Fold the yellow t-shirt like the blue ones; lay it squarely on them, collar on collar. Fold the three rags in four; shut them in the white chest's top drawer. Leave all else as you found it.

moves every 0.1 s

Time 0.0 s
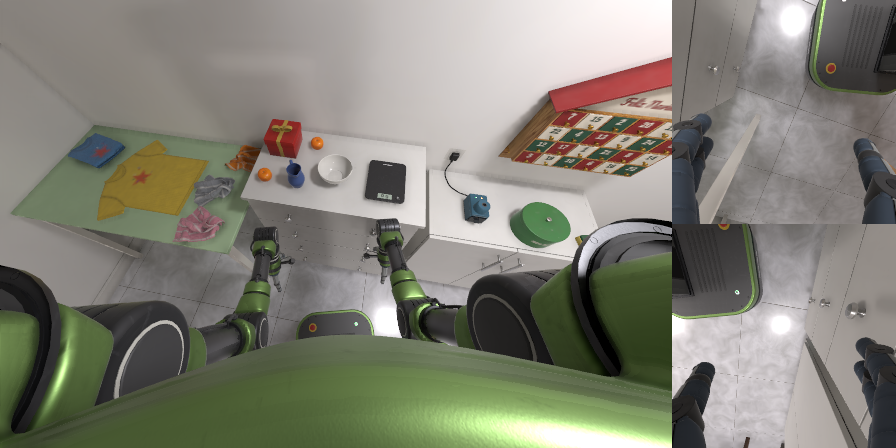C564 R546743324500600500492500600126t500425646i512574647m488574647e551655261 L436743315500600500508500400126t500575645i512426647m488426647e441655253 E496563

R500499499 L500499499
E509497
E532490
E565481
E598471
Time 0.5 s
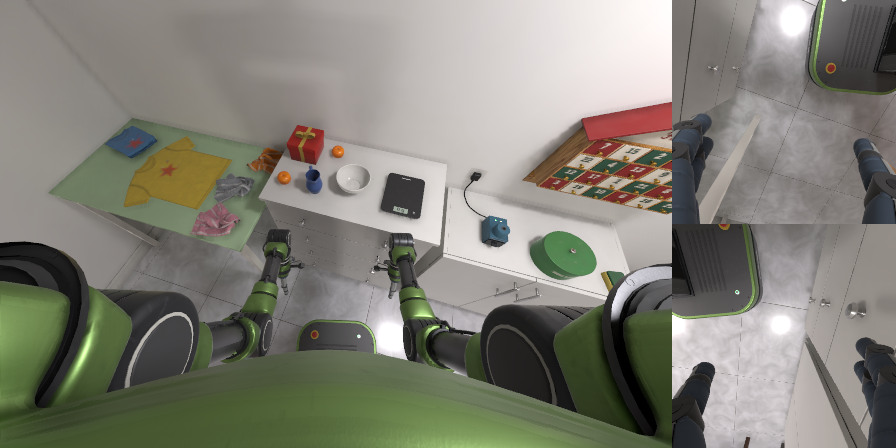C561 R559743314500600500508500600126t500425646i512574647m488574647e554656251 L449744323500600500492500400126t500575645i512426647m488426647e444656261 E505561

E624463
E638459
E639458
E625463
E599470
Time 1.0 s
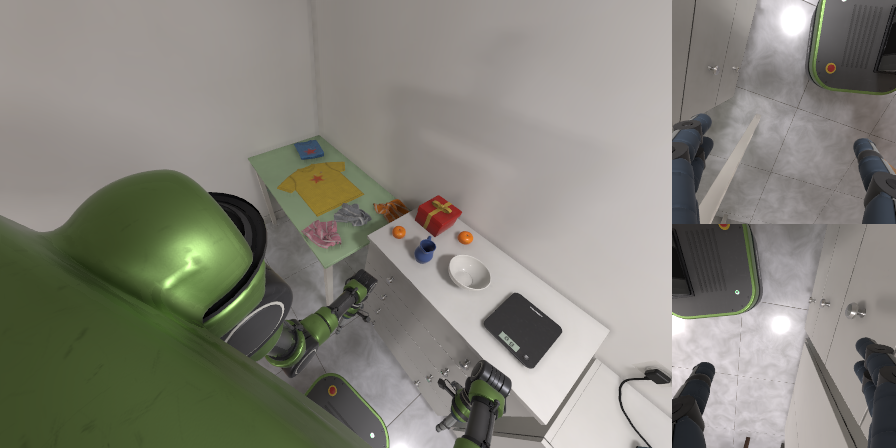C549 R595747252500600500571500571126t500425646i512574647m488574647e550659208 L517747331500600500429500429126t500575645i512426647m488426647e472659286 E545549

E563481
hold
hold
hold
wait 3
R500499499501502499500t500502500i500498500m500498500 L499499500500498499500t500497500i500503500m500503500
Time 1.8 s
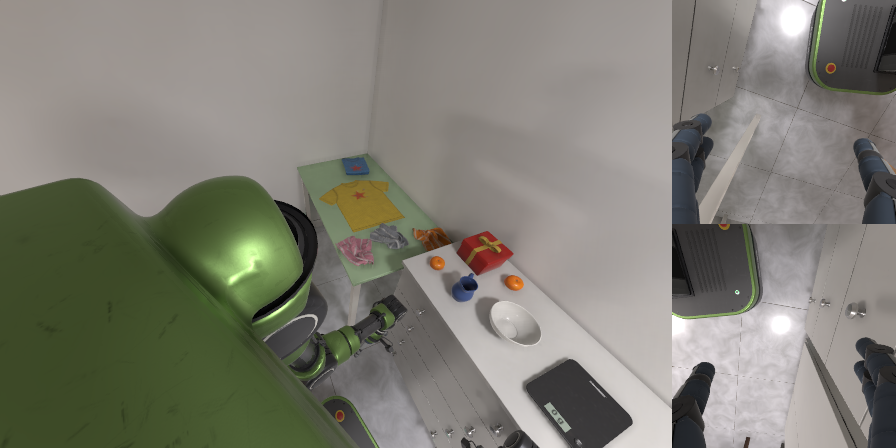C546 R596748236500600500581500558126t500425646i512574647m488574647e546660199 L532748326500600500419500442126t500575645i512426647m488426647e481660289 E554546

R500497499502505499500t500511500i500489500m500489500 L499497501501495498500t500489500i500511500m500511500
R501495498503508498500t500512500i500488500m500488500 L498495501501492496500t500488500i500512500m500512500
R502492497504511497500t500511499i500489499m500489499 L498492502502489495500t500489500i500511500m500511500
R502490496505514496500t500510499i500490499m500490499 L496490502502486494500t500489500i500511500m500511500
R502488496505516495500t500511500i500489500m500489500 L497488503503484494500t500489500i500511500m500511500
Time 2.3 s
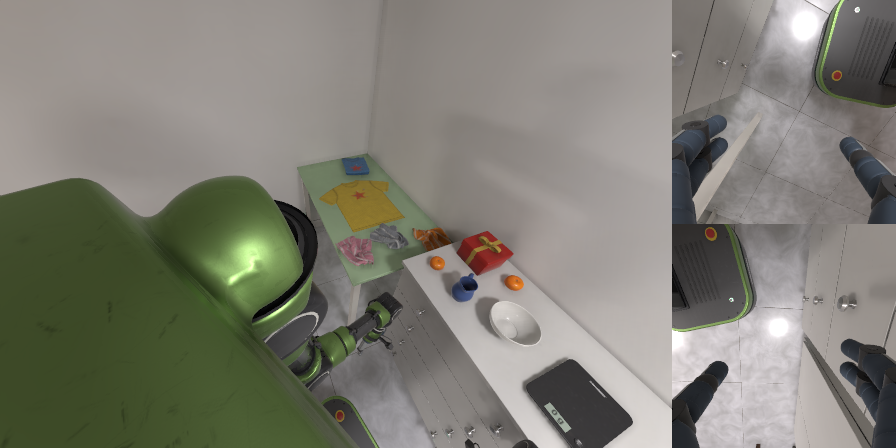C546 R597745235504600504588495547102t500440645i512559647m488559647e542660197 L532745326505600502427505432102t500560646i512441647m488441647e478660287 E554546

R501487496506517495500t500512500i500488500m500488500 L497487503502483493500t500489500i500511500m500511500
R501486495506518496500t500512500i500487500m500487500 L497486503502482493500t500489500i500511500m500511500
R501485495506518496500t500512500i500488500m500488500 L496485503502482493500t500489500i500511500m500511500
R501483495506518497500t500512500i500488500m500488500 L496483502501482493500t500489500i500511500m500511500
R500482495506518497500t500512500i500488500m500488500 L495482502501482493500t500489500i500511500m500511500
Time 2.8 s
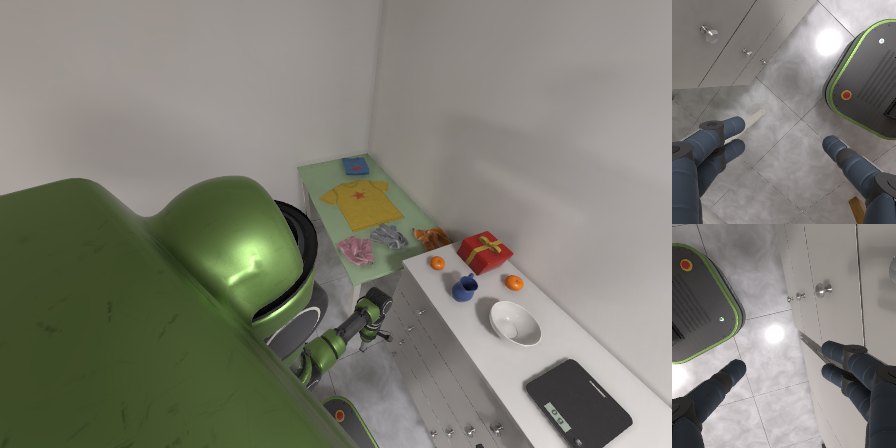C546 R598739233512599511597486520067t500457646i512541647m488541647e535660192 L531739328514599508450514415069t500543646i512458647m488458647e471660281 E554546

R500481495507518497500t500504500i500498500m500498500 L495481502501482493500t500489500i500512500m500512500
R499480495507518497500t500510498i500493499m500493499 L495480501501482493500t500496499i500504499m500504499
R499480495506518498500t500503500i500497500m500497500 L495479500500482493500t500484496i500513497m500513497
R498479496506518498500t500504500i500495500m500495500 L494478499500482493500t500495499i500503499m500503499
R498478496507517498500t500508499i500494499m500494499 L494478499499483493500t500484496i500512498m500512498
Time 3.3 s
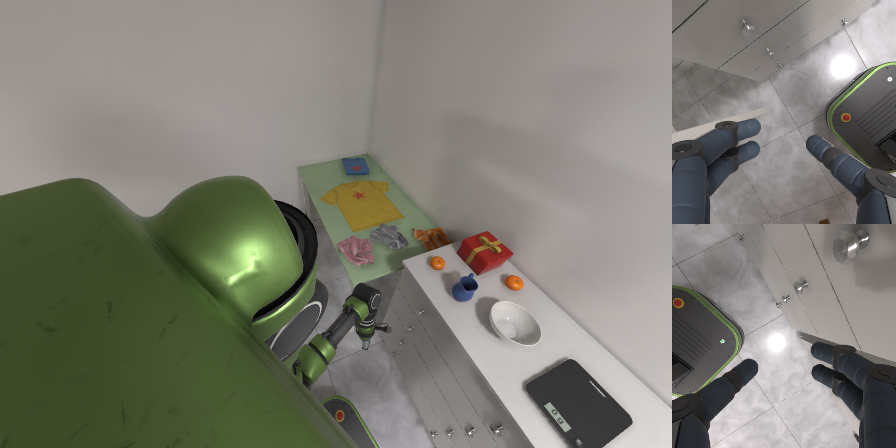C546 R599730232520597516598482491049t500467645i512533646m488533646e526659189 L529730329522597514477519404038t500527644i512472645m488472645e466659274 E554546

R497476495507517498500t500521494i500484497m500484497 L494476499499483493500t500504502i500498502m500498502
R498473494507518499500t500504500i500496500m500496500 L495474500499483493500
R504470495507518498500t500493502i500503501m500503501 L497470505500482493500
R511466495507518497500 L500466512501482492500i500497500m500497500
R520462496507517496500 L504462521502482492500
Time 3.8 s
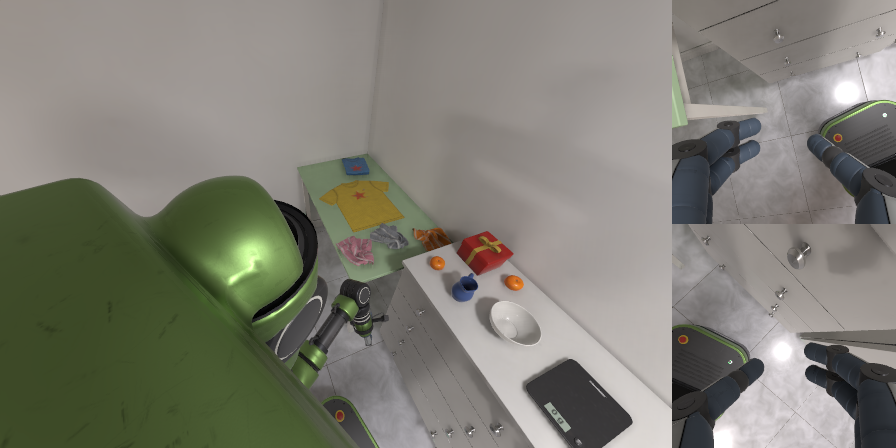C546 R600717230528594520591481463041t500471645i512528646m488528646e518658189 L528717331528594520506519402043t500531646i512470647m488470647e462658266 E554546

R526458496507517496500 L505459526502483492500t500501500
R528456495508517496500 L503456527501483492500
R525455494508517496500 L501455525501483491500
R521454492508517496500 L499453523501483491500
R518453490508516495500 L497452521502484490500
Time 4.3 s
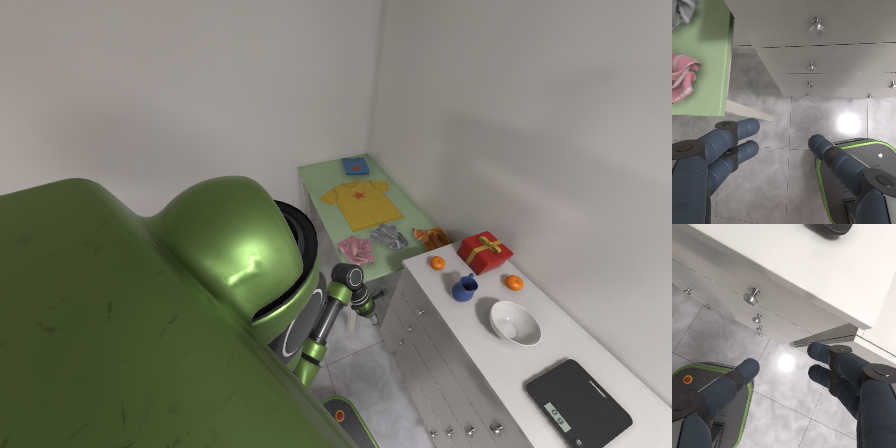C546 R611698228539590522576482438045t500468646i512530646m488530646e519658192 L529698342533590530534518408045t500532646i512469647m488469647e465658266 E554546

R515451488509516495500 L494451518501484490500
R513451488509516496500 L493452516501484490500
R510455489508514496500 L492455513501486491500
R507460490507512497500 L493460510501488492500
R505468492506509497500 L494468507501491494500
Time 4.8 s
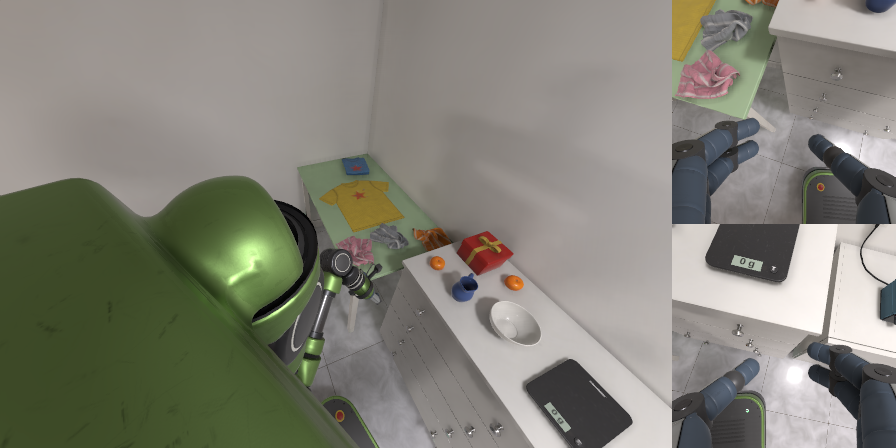C546 R618677223549584523559487420045t500468646i512530646m488530646e520658194 L527677350538584539557513419045t500532646i512469647m488469647e468658266 E554546

R503476493505507498500 L495476504500493495500
R501486496 L496486502
R500494498 L498494501500498499500
hold
hold
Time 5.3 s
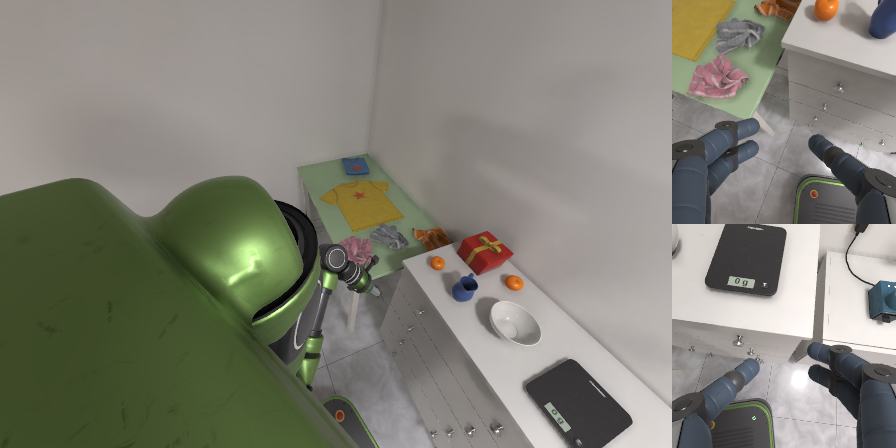C546 R619671221552582523554490416045t500468646i512530646m488530646e521658195 L526671351538582542562510423045t500532646i512469647m488469647e469658267 E554546

hold
B500502499
B501509496
B502520491
B503530486
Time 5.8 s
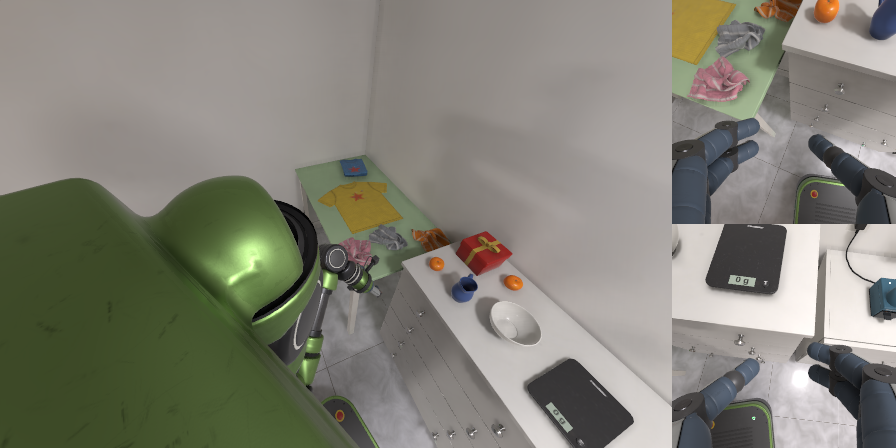C546 R618671222552582524554490416045t500468646i512530646m488530646e520658196 L525670352538582542562511423045t500532646i512469647m488469647e468658268 E554546

B503539482
B504547479
B505554476
B506559474
R500500500500501500500 B507562472
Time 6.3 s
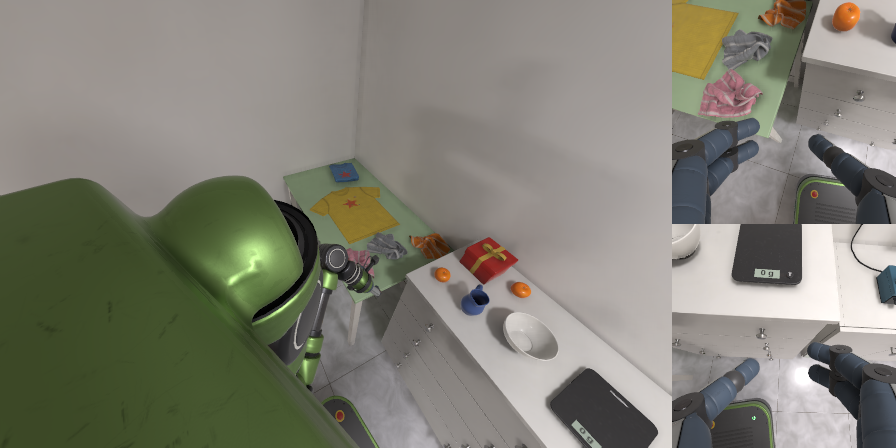C546 R619671221552582523554490416045t500468646i512530646m488530646e523658193 L526671351538582542562510423045t500532646i512469647m488469647e471658264 E554546

B507563471
L500500500 B507563471
B507562472
B506558473
B505553475
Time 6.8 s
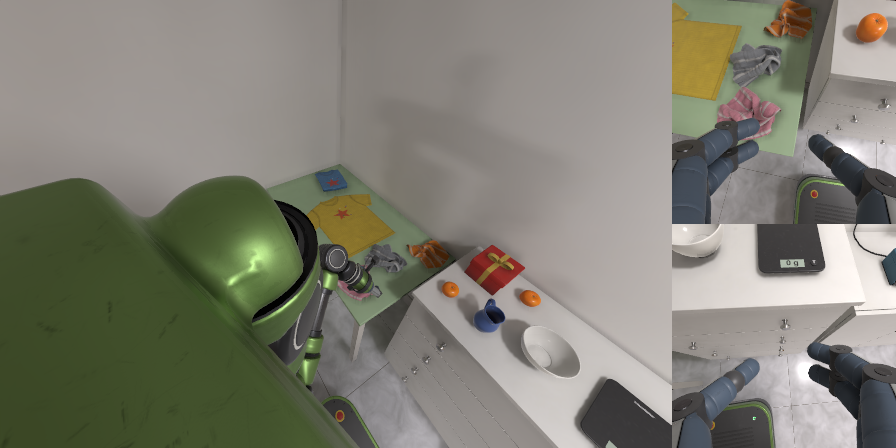C546 R619671221552582523553489416045t500468646i512530646m488530646e523658192 L526671351538582542562510422045t500532646i512469647m488469647e471658263 E554546

B505547478
B504540482
B503530486
B501521491
B501511495
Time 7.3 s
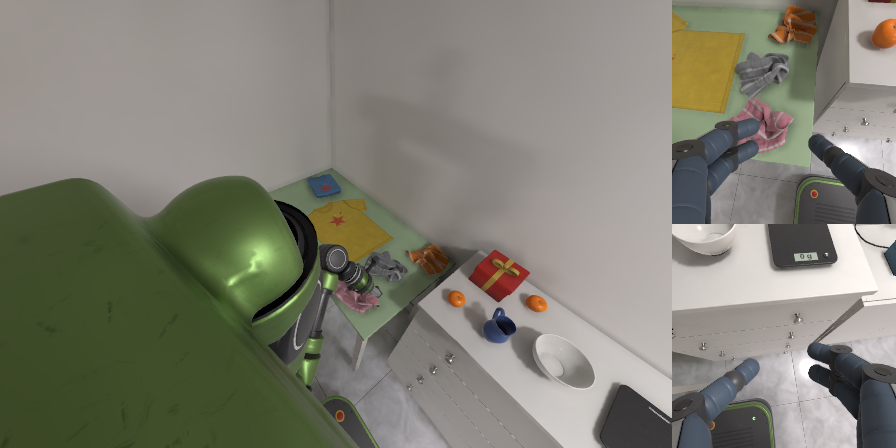C546 R619671220552582523553489416045t500468646i512530646m488530646e521658194 L526671350538582542562510422045t500532646i512469647m488469647e470658265 E554546

R501500496 B500504499
B500505500
B500512500
B500521500
B500527500
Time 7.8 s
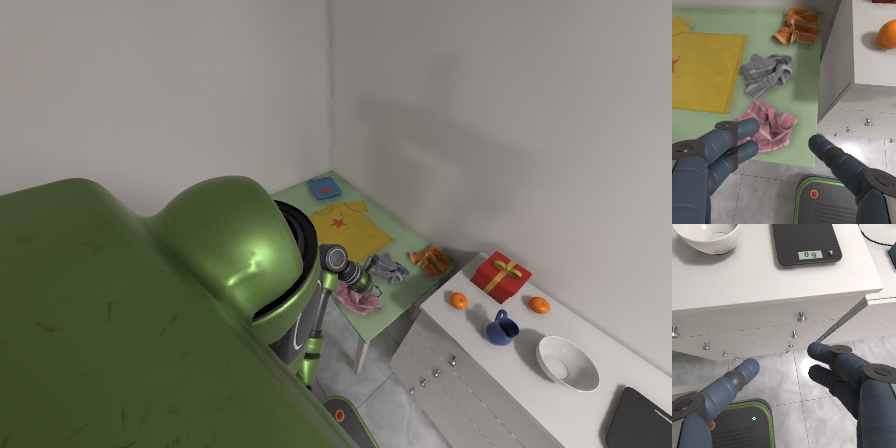C546 R618671222552582523553490416045t500468646i512530646m488530646e520658196 L525670352538582542562511423045t500532646i512469647m488469647e468658268 E554546

B500534500
B500539500
B500544500
B500548499
B500553499
